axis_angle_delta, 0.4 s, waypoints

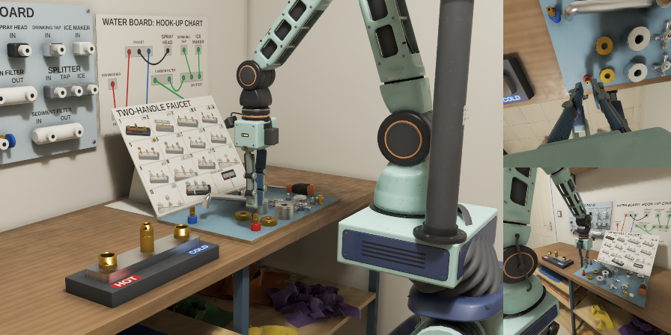R 388 9 87, 0 0 -100, 8 -100 0, 21. Base. Camera -403 1182 467, 55 -81 -21, -82 -57 1

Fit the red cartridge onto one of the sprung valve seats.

position: 0.0 -0.1 -3.1; rotation: 0.00 0.03 -1.00 1.5
base: 0.0 0.0 0.0
